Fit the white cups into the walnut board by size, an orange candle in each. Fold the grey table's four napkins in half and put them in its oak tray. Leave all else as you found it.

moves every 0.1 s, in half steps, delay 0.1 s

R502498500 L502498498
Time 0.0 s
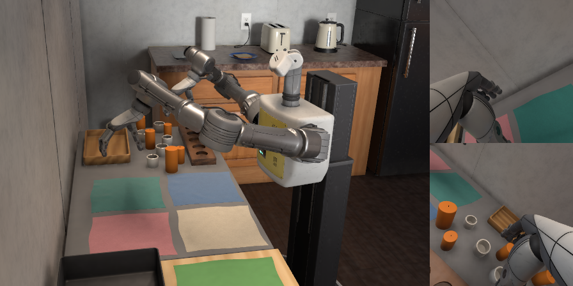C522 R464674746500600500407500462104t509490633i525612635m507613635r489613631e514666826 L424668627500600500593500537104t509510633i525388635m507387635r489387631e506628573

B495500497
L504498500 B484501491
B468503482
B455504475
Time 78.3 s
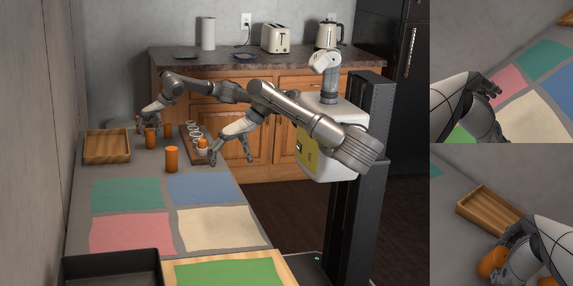C522 R429701752500600500401500486037t514523634i526576635m507577635r489543566e516670814 L514664603500600500597500523104t509510633i525388635m507387635r489387631e595628543

Rt501515497r500501497
R502492500t501515497r500501497
R502484500t501515497
R502472500t501515497r500501498
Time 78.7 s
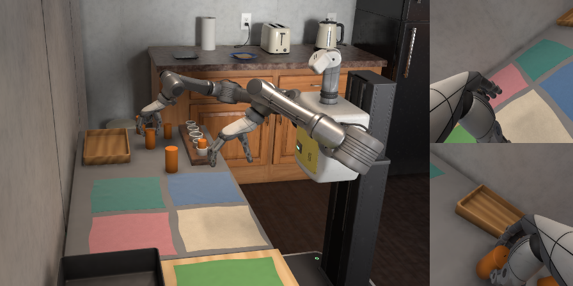C522 R429700752500600500401500486037t514523634i526576635m507577635r489545562e516670814 L514664603500600500597500523104t509510633i525388635m507387635r489387631e595628543

R502462500t501515497
R504450499t501515497r499502499
R506440499t501515497
R516434499t501515497
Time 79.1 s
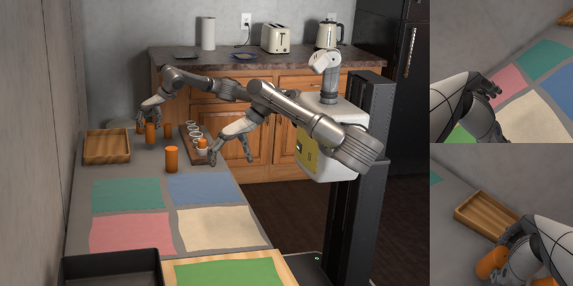C522 R429692752500600500401500486037t514523634i526576635m507577635r489546560e515667813 L514664603500600500597500523104t509510633i525388635m507387635r489387631e595628543

R531436494t501515497
R555456490t501515497
R573478488500498498500t501515497
R581492487t501515497
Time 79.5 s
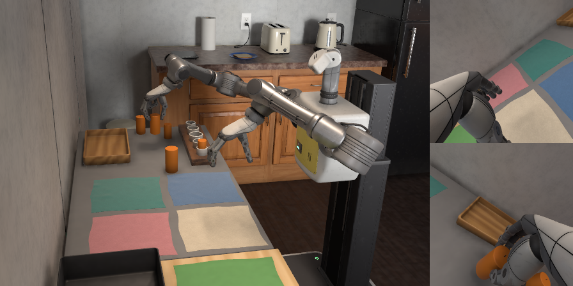C522 R437682750499600501401499486037t514523634i526576635m507577635r488547560e516661814 L514664603500600500597500523104t509510633i525388635m507387635r489387631e595627543

R581496487500498498500t501515497e525498524
R581498485500498498500t501515497
R581498485t501515497
R583500485500498498500t501515497
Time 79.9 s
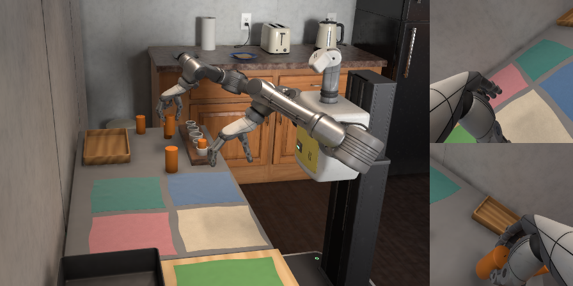C522 R452681748500600500401500485037t514523634i526576635m507577635r488547560e522659820 L514663603500600500597500523104t509510633i525388635m507387635r489387631e595627543

R583500485500496498500t501515497
R583498485t501515497
R581498487t501515497
R573498486500498498500t501515497
